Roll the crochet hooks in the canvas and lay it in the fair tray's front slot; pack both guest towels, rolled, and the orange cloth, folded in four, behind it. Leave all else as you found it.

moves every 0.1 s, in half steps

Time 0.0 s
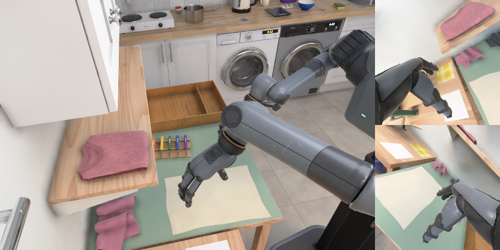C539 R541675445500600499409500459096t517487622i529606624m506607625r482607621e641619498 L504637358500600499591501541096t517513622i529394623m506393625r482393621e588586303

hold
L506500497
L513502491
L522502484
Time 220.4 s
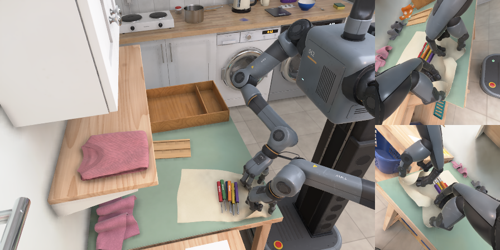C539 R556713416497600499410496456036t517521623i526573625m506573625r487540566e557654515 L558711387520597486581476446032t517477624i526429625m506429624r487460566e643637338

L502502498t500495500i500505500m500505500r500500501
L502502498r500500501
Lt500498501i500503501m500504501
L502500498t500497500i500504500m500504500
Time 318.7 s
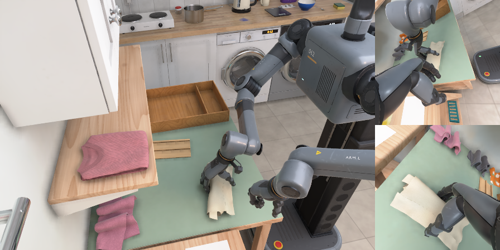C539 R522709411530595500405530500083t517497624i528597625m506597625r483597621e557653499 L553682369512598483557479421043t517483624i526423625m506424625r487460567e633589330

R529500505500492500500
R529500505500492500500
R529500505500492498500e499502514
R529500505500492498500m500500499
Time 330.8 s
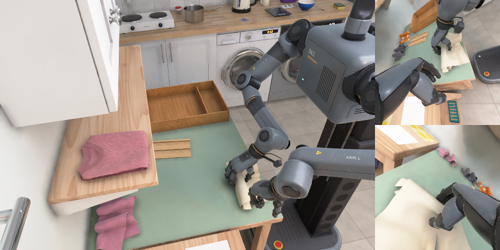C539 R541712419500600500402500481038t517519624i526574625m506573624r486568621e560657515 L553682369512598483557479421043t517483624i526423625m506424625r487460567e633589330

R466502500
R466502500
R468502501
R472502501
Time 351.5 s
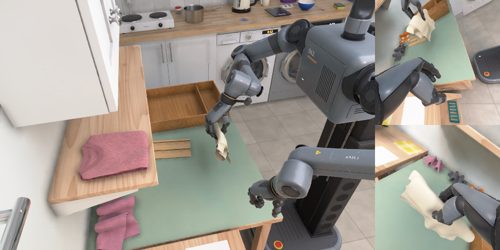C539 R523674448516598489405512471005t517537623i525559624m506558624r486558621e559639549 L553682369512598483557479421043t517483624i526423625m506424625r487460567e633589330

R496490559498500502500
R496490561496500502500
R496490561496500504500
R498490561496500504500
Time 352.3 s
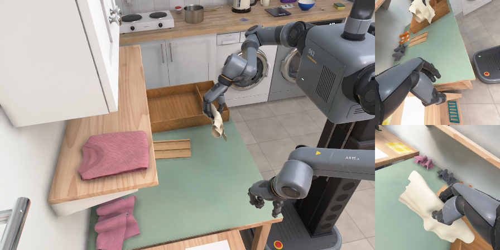C539 R522670474510598484405505471005t517537623i525559624m506558624r486558621e579627572 L553682369512598483557479421043t517483624i526423625m506424625r487460567e633589330

R496496561498500502500e590590495
R495498565e580560498
R492498563500502500500e560510514
R490500561
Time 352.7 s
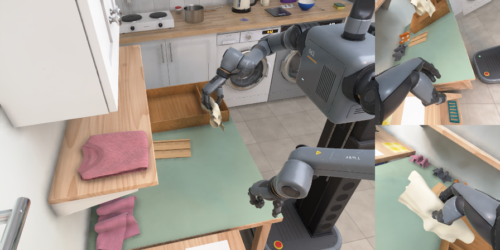C539 R520669488509598482404503471005t517537623i525559624m506558624r486558621e596638573 L553682369512598483557479421043t517483624i526423625m506424625r487460567e633589330

R490500559
R492500559
R492502561
R492502561
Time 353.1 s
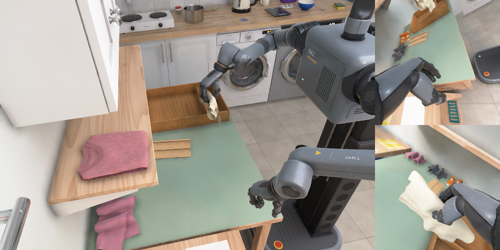C539 R518669501509598482404504471005t517537623i525559624m506558624r486558621e605633577 L553682369512598483557479421043t517483624i526423625m506424625r487460567e633589330

R490500559
R490500559502500500500
R490502559
R492502559
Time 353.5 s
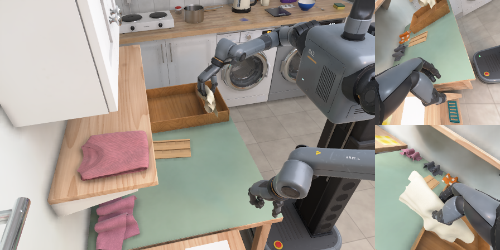C539 R516670514509598483404504471005t517537623i525559624m506558624r486558621e611630579 L553682369512598483557479421043t517483624i526423625m506424625r487460567e633589330

R492502561
R492502559
R492500559
R490500559
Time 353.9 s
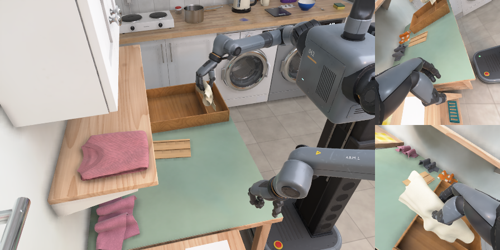C539 R514670527509598483404504471005t517537623i525559624m506558624r486558621e616629579 L553682369512598483557479421043t517483624i526423625m506424625r487460567e633589330

R490502559
R492502559
R492502559
R493500553
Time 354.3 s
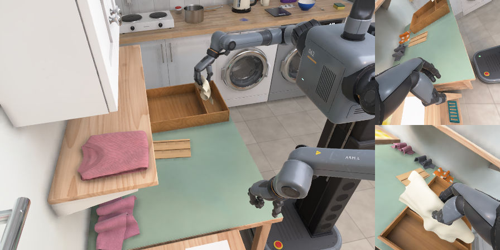C539 R512671540509598483404504471005t517537623i525559624m506558624r486558621e618629579 L553682369512598483557479421043t517483624i526423625m506424625r487460567e633589330

R493500545
R494500539
R495500531
R496500523
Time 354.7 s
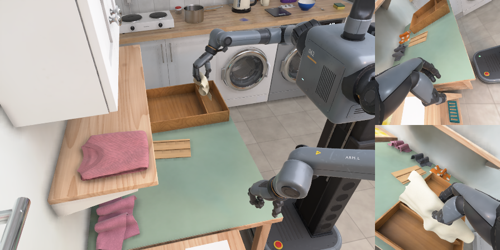C539 R511671549509598483404504471005t517537623i525559624m506558624r486558621e618629579 L553682369512598483557479421043t517483624i526423625m506424625r487460567e633589330

R498498516
hold
R500500502
R500500500
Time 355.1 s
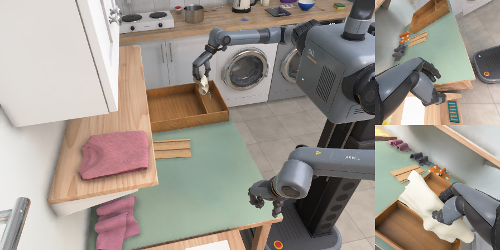C539 R511671551509598483404504471005t517537623i525559624m506558624r486558621e618629579 L553682369512598483557479421043t517483624i526423625m506424625r487460567e633589330

hold
hold
R502500500500500502500
R502502500498500504500
R504504502499502506500
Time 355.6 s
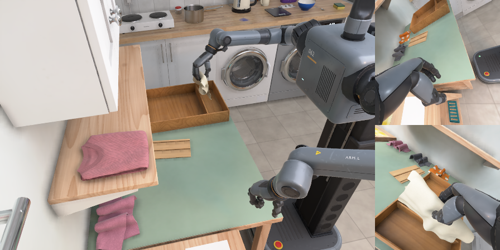C539 R511671551507598482404501471005t517537623i525559624m506558624r486558621e619629579 L553682369512598483557479421043t517483624i526423625m506424625r487460567e633589330

R506504503499502508500
R506506501499500510500
R506508501499500512500
R508510503498502516500
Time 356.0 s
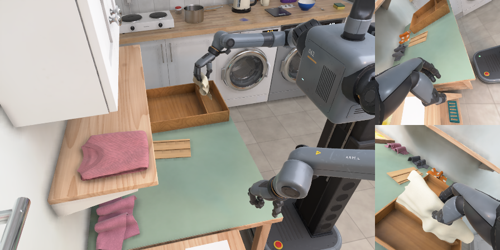C539 R512673552498598481404493472005t517537623i525559624m506558624r486558621e624632577 L553682369512598483557479421043t517483624i526423625m506424625r487460567e633589330

R510512503498502518500
R510512503498502518500
R510512503498502518500
R510512503498502516500
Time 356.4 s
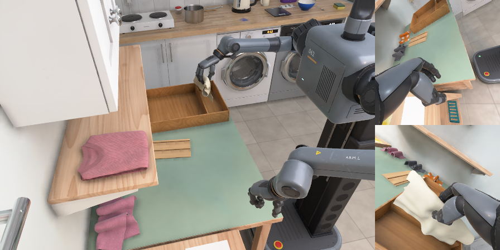C539 R513676553484597480406479474005t517537623i525559624m506558624r486558621e632637573 L553682369512598483557479421043t517483624i526423625m506424625r487460567e633589330

R508512503496502517500
R508514503498502518500
R510516503498502518500
R512522503496502519500e532512479
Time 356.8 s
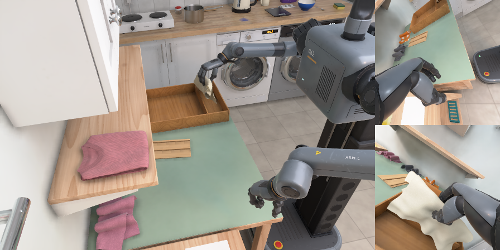C539 R515679553470593478409465476005t517537623i525559624m506558624r486558621e639642567 L553682369512598483557479421043t517483624i526423625m506424625r487460567e633589330

R514524503496502517500
R514526503496504517500
R512528503496504519500
R512526503496502517500
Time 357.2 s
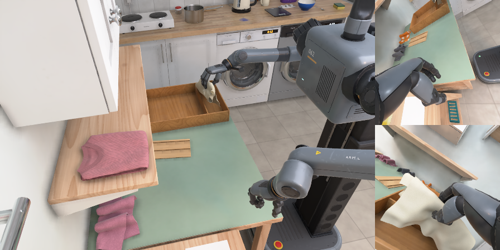C539 R517685554457587475414452480005t517537623i525559624m506558624r486558621e645645562 L553682369512598483557479421043t517483624i526423625m506424625r487460567e633589330

R512522501497500512500t502516494
R510518501499500510500
R508516501497502508500
R504512500497502506500
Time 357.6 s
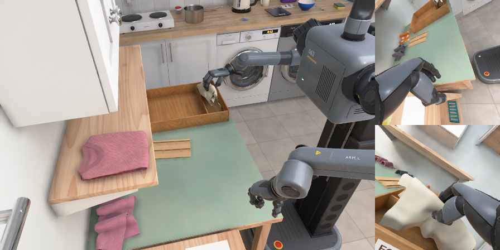C539 R519689554450583474418445482005t517537623i525559624m506558624r486558621e648648557 L553682369512598483557479421043t517483624i526423625m506424625r487460567e633589330

R502506500498500504500
R502502500500500502500
hold
R502500500
hold
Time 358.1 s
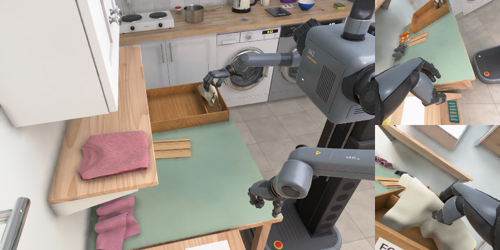C539 R519689554449582474419444482005t517537623i525559624m506558624r486558621e648649556 L553682369512598483557479421043t517483624i526423625m506424625r487460567e633589330

hold
hold
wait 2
R498498500502500498500
R496496500502500496500
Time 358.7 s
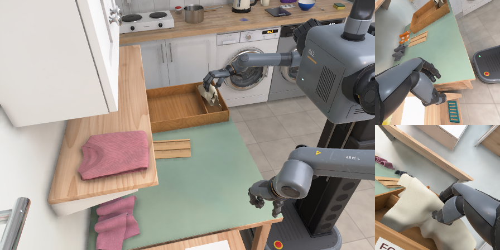C539 R519689554449582474419445482005t517537623i525559624m506558624r486558621e648649556 L553682369512598483557479421043t517483624i526423625m506424625r487460567e633589330

R496494500501498492500
R496492498503498490500e491478525
R494490499505498487500e489476529
R492488497505500485500e485480528
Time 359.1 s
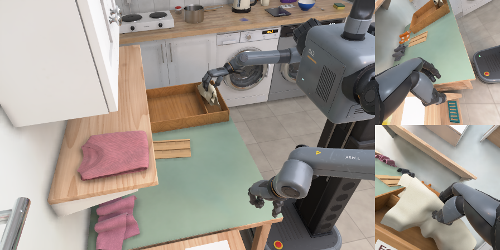C539 R518688554456586475415451480005t517537623i525559624m506558624r486558621e646645561 L553682369512598483557479421043t517483624i526423625m506424625r487460567e633589330

R488484497506500483500e481482526
R488484497506498481500
R488484497506498479500
R488484497506498479500
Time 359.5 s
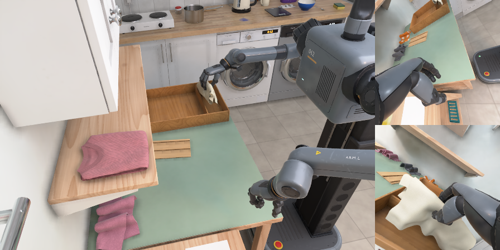C539 R516685553469593479409465477005t517537623i525559624m506558624r486558621e641641567 L553682369512598483557479421043t517483624i526423625m506424625r487460567e633589330

R486484497506498479500
R482486498506500479500
R477490494506498481500
R471494493506498481500
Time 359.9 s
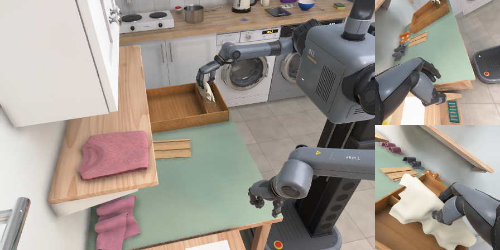C539 R512683553484597483405480475005t517537623i525559624m506558624r486558621e632639572 L553682369512598483557479421043t517483624i526423625m506424625r487460567e633589330

R461498492506498481500
R455500491506500481500
R451502489506500481500
R449504489506498483500
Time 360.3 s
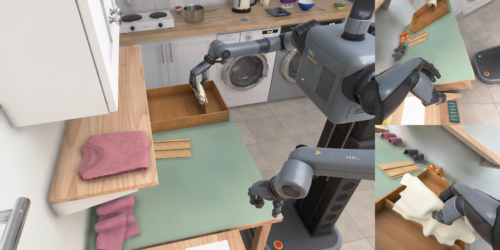C539 R503683551498599487404495474005t517537623i525559624m506558624r486558621e616636576 L553682369512598483557479421043t517483624i526423625m506424625r487460567e633589330

R446504487506498483500
R446504487506500481500
R449508489506500483500
R451512489507498485500
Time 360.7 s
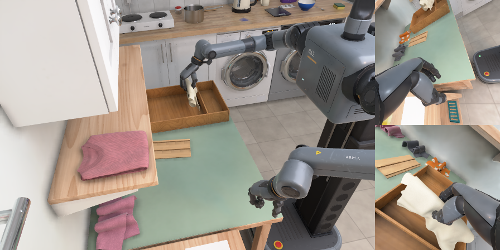C539 R492685549512599492404509473005t517537623i525559624m506558624r486558621e598634575 L553682369512598483557479421043t517483624i526423625m506424625r487460567e633589330

R455518489505498489500
R457522490504500496500
R459528492504500498500
R461530492
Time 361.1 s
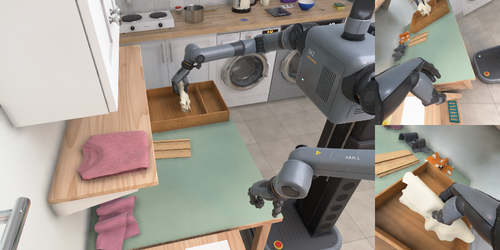C539 R482690547518598495405516473004t517537623i525558624m506558624r486558621e585636570 L553682369512598483557479421043t517483624i526423625m506424625r487460567e633589330

R463532490504500500500
R463532490504500500500
R461532492504500500500
R463532492504498498500
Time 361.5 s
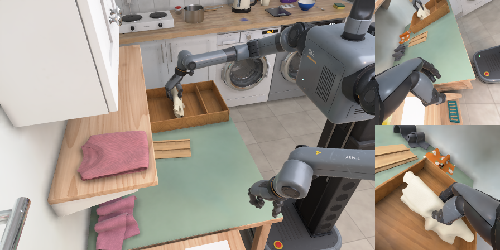C539 R474697545519598498405518473004t517537623i525558624m506558624r486558621e576640564 L553682369512598483557479421043t517483624i526423625m506424625r487460567e633589330

R467530493506498497500
R471528493506500499500
R477524494504500500500
R481518496
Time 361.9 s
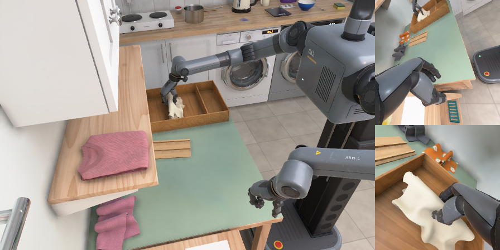C539 R467704544521598501406520473004t517537623i525558624m506558624r486558621e568641557 L553682369512598483557479421043t517483624i526423625m506424625r487460567e633589330

R486512497502500500500
R492512497
R496510498
hold
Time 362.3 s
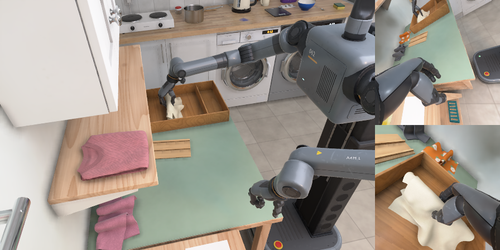C539 R465705544521598502406521473004t517537623i525558624m506558624r486558621e565641555 L553682369512598483557479421043t517483624i526423625m506424625r487460567e633589330

hold
hold
hold
hold
